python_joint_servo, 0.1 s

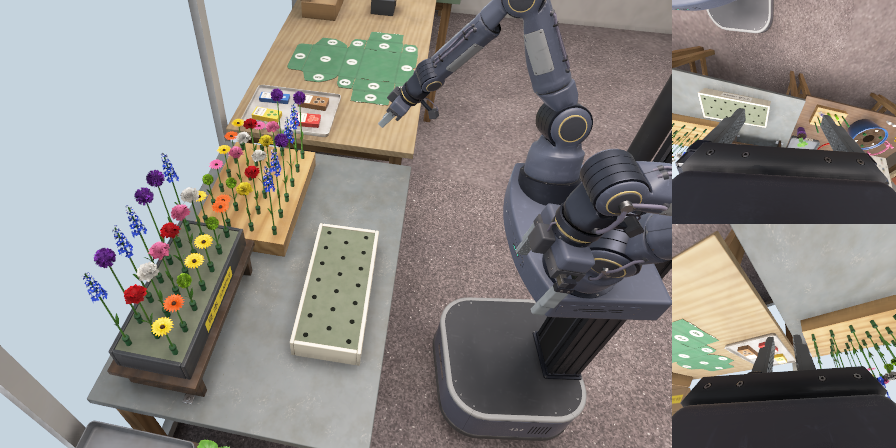R joints -2 28 -30 112 -47 5 45, 498 -402 967, 48 -22 -85, 42 91 1, 26. L joints -26 -21 -25 100 -29 88 -2, 300 369 1235, 19 0 -98, 0 100 0, 110. Torso joints 577. Base. Camera 613 861 1914, 2 -66 -75, -100 -3 1
right.servo_j([-0.035, 0.485, -0.524, 1.948, -0.812, 0.096, 0.777])
right.gripper.move(0.026)
left.servo_j([-0.461, -0.374, -0.433, 1.751, -0.506, 1.542, -0.026])
left.gripper.move(0.110)
torso.move(0.577)
base.move(0.000, 0.000, 0.000)

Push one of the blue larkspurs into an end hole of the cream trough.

right.servo_j([-0.047, 0.488, -0.538, 1.950, -0.814, 0.094, 0.782])
left.servo_j([-0.461, -0.374, -0.432, 1.751, -0.506, 1.542, -0.026])
base.move(0.014, -0.013, 0.103)
